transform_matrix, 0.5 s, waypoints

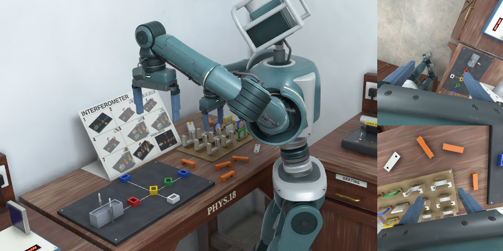R 282 -331 999, 0 0 -100, 58 81 0, 78. L 360 378 1329, 0 1 -100, 89 -46 0, 110. Base. Camera 90 1652 1824, 14 -91 -38, -99 -12 -7
right matrix: -0.815 0.580 -0.002 0.282 0.580 0.815 0.001 -0.331 0.002 -0.001 -1.000 0.999; gripper: 0.078
left matrix: 0.463 0.886 0.003 0.360 0.886 -0.463 0.009 0.378 0.010 -0.002 -1.000 1.329; gripper: 0.110
base: 0.000 0.000 0.000

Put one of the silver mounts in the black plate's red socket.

right matrix: -0.815 0.579 -0.004 0.287 0.579 0.815 0.001 -0.332 0.004 -0.001 -1.000 0.907
left matrix: 0.463 0.886 0.003 0.360 0.886 -0.463 0.010 0.378 0.010 -0.001 -1.000 1.329
